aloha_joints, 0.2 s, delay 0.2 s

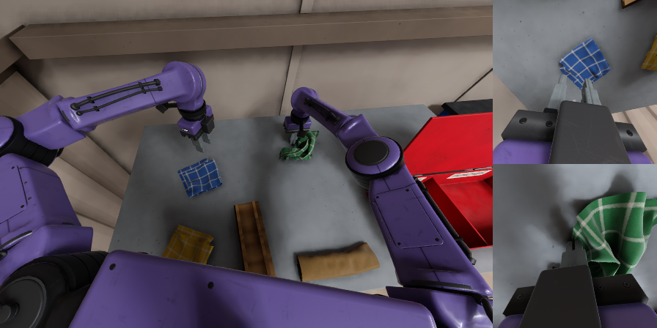R joints 92 -1 51 29 -28 -87 34, 667 -110 14, 1 0 -100, 26 -97 0, 3. L joints 102 55 88 112 -43 -115 -9, 461 200 173, 0 0 -100, -97 26 0, 30. Torso joints 747. Base. Head 9 56. Camera 119 11 601, 55 8 -83, 15 -99 0
[1.781, 0.957, 1.529, 1.959, -0.744, -2.013, -0.160, 0.31, 1.598, -0.010, 0.882, 0.514, -0.497, -1.513, 0.599, 0.03, 0.747, 0.000, 0.000, 0.000, 0.151, 0.978]

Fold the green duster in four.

[1.781, 0.956, 1.529, 1.958, -0.743, -2.013, -0.160, 0.31, 1.606, -0.005, 0.881, 0.527, -0.496, -1.513, 0.599, 0.02, 0.747, 0.000, 0.000, 0.000, 0.151, 0.976]
